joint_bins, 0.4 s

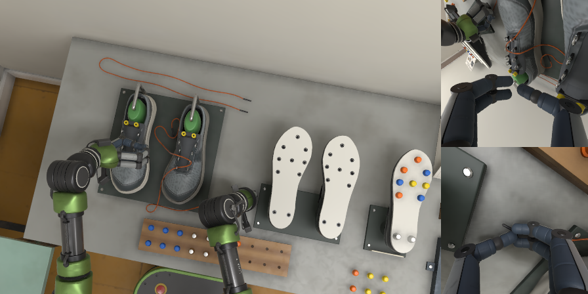R joints -24 10 79 -35 -82 -94, 528 -81 1, 1 9 -100, -53 84 7, 0, tips 0 -5 128, 12 5 131, -12 4 130. L joints 11 8 98 18 -74 -107, 613 177 165, 35 -78 -52, 47 63 -62, 6, tips 0 12 129, 12 -11 131, -12 -11 131. Torso joints 674. Base. Camera 489 -66 1452, 13 4 -99, 19 -98 -1

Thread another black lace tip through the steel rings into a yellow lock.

127 126 139 128 121 124 0 128 128 128 128 128 128 128 128 128 128 128 128 128 128 128 12 128 128 128 128 128 128 128 128 128 128 128 128 128
